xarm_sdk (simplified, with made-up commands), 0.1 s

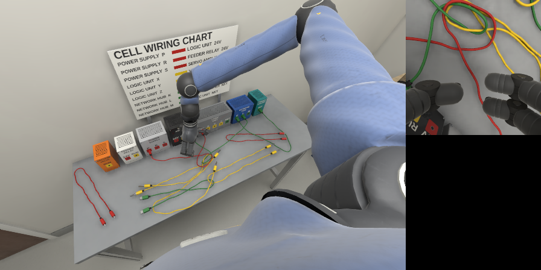R 589 -195 101, -4 6 -100, -77 64 7, 22, tips 0 -23 159, 15 22 160, -15 22 160. Base. Head -26 52. Camera 125 -40 830, 56 -27 -79, -44 -90 0
arm.set_servo_cartesian([588.8, -195.3, 101.2, 176.1, 1.5, -130.0])
arm.set_gripper_position(122)
arm.move_thumb(0.0, -22.7, 158.7)
arm.move_index(15.2, 21.5, 160.2)
arm.move_middle(-15.2, 21.7, 160.3)
base.move(0.0, 0.0, 0.0)
head.move(-25.9, 51.5)

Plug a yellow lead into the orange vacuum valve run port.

arm.set_servo_cartesian([577.5, -143.8, 100.9, 176.6, 1.1, -122.5])
arm.set_gripper_position(121)
arm.move_thumb(0.0, -22.8, 158.6)
arm.move_index(15.2, 21.2, 160.1)
arm.move_middle(-15.2, 21.3, 160.6)
base.move(0.1, 0.0, 0.0)
